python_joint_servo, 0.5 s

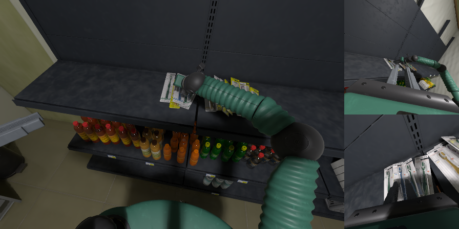R joints 14 54 69 79 93 -44 79, 706 76 34, 70 26 -66, 4 -94 -33, 23. L joints -30 -18 -110 111 58 107 74, 271 400 228, 78 -63 -7, -60 -77 22, 22. Torso joints 542. Base. Head 10 51. Camera 107 16 543, 61 11 -78, 18 -98 0
right.servo_j([0.251, 0.935, 1.213, 1.377, 1.621, -0.762, 1.382])
right.gripper.move(0.023)
left.servo_j([-0.531, -0.308, -1.917, 1.939, 1.018, 1.862, 1.286])
left.gripper.move(0.022)
torso.move(0.542)
base.move(0.000, 0.000, 0.000)
head.move(0.183, 0.894)

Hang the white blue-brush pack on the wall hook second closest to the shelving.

right.servo_j([0.247, 0.939, 1.206, 1.378, 1.611, -0.756, 1.391])
left.servo_j([-0.525, -0.304, -1.915, 1.940, 1.019, 1.867, 1.285])
